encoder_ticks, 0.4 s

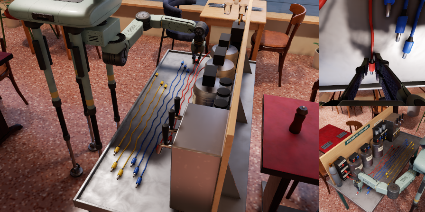R joints -90 101 93 93 -91 -91 -93, 608 417 21, -6 17 -98, -100 -2 6, 15. Torso joints 570. Base. Camera 880 -1229 922, -24 75 -62, 95 31 0
1026,3199,3105,3102,1012,1015,986,15,570,0,0,2048

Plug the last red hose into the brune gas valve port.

1028,3220,3094,3097,992,1004,1002,0,571,0,0,2048
